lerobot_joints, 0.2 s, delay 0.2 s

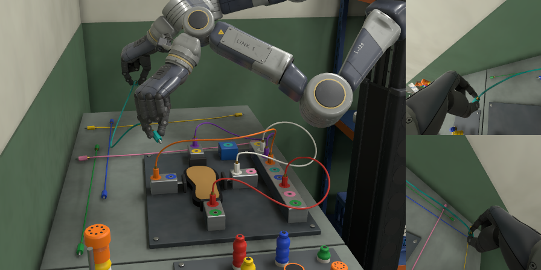R joints 41 74 -87 92 29 -95 62, 565 -266 227, -6 -33 -94, 93 -36 7, 2, tips 13 35 124, 16 59 125, 6 45 63, -10 43 56, -22 42 51. L joints 8 54 -48 75 2 -93 48, 627 114 227, 4 14 -99, -95 -29 -8, 2, tips 12 -34 124, 16 -57 126, 6 -45 63, -10 -43 56, -22 -42 51. Torso joints 681. Base. Camera 887 1005 593, -35 -86 -38, -92 38 0
{"right_j1.pos": 40.6, "right_j2.pos": 73.9, "right_j3.pos": -86.7, "right_j4.pos": 91.9, "right_j5.pos": 29.2, "right_j6.pos": -94.7, "right_j7.pos": 62.0, "right_grip.pos": 2, "right_thumb_x.pos": 13.3, "right_thumb_y.pos": 35.1, "right_thumb_z.pos": 124.3, "right_index_x.pos": 15.7, "right_index_y.pos": 59.1, "right_index_z.pos": 125.4, "right_middle_x.pos": 6.5, "right_middle_y.pos": 45.0, "right_middle_z.pos": 62.6, "right_ring_x.pos": -10.4, "right_ring_y.pos": 42.7, "right_ring_z.pos": 55.7, "right_little_x.pos": -22.1, "right_little_y.pos": 42.2, "right_little_z.pos": 50.6, "left_j1.pos": 8.3, "left_j2.pos": 54.5, "left_j3.pos": -47.5, "left_j4.pos": 75.5, "left_j5.pos": 2.1, "left_j6.pos": -93.0, "left_j7.pos": 48.5, "left_grip.pos": 2, "left_thumb_x.pos": 12.2, "left_thumb_y.pos": -34.1, "left_thumb_z.pos": 124.4, "left_index_x.pos": 15.8, "left_index_y.pos": -57.1, "left_index_z.pos": 126.0, "left_middle_x.pos": 6.5, "left_middle_y.pos": -45.3, "left_middle_z.pos": 62.6, "left_ring_x.pos": -10.1, "left_ring_y.pos": -43.2, "left_ring_z.pos": 55.8, "left_little_x.pos": -21.9, "left_little_y.pos": -42.1, "left_little_z.pos": 50.7, "t1.pos": 680.8, "forward.pos": 0.0, "left.pos": 0.0, "turn_left.pos": 0.0}

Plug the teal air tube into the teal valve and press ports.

{"right_j1.pos": 46.2, "right_j2.pos": 70.1, "right_j3.pos": -81.9, "right_j4.pos": 97.8, "right_j5.pos": 31.5, "right_j6.pos": -90.4, "right_j7.pos": 65.0, "right_grip.pos": 0, "right_thumb_x.pos": 15.1, "right_thumb_y.pos": 44.0, "right_thumb_z.pos": 121.8, "right_index_x.pos": 16.8, "right_index_y.pos": 50.2, "right_index_z.pos": 122.4, "right_middle_x.pos": 6.4, "right_middle_y.pos": 45.0, "right_middle_z.pos": 62.2, "right_ring_x.pos": -10.5, "right_ring_y.pos": 42.9, "right_ring_z.pos": 55.4, "right_little_x.pos": -21.7, "right_little_y.pos": 42.2, "right_little_z.pos": 50.6, "left_j1.pos": 8.1, "left_j2.pos": 49.1, "left_j3.pos": -45.1, "left_j4.pos": 85.4, "left_j5.pos": -0.3, "left_j6.pos": -98.4, "left_j7.pos": 63.8, "left_grip.pos": 1, "left_thumb_x.pos": 12.5, "left_thumb_y.pos": -44.3, "left_thumb_z.pos": 121.2, "left_index_x.pos": 17.3, "left_index_y.pos": -47.4, "left_index_z.pos": 122.9, "left_middle_x.pos": 6.4, "left_middle_y.pos": -45.3, "left_middle_z.pos": 63.4, "left_ring_x.pos": -10.5, "left_ring_y.pos": -42.7, "left_ring_z.pos": 56.4, "left_little_x.pos": -21.5, "left_little_y.pos": -42.1, "left_little_z.pos": 50.7, "t1.pos": 680.9, "forward.pos": -0.1, "left.pos": 0.1, "turn_left.pos": 0.0}
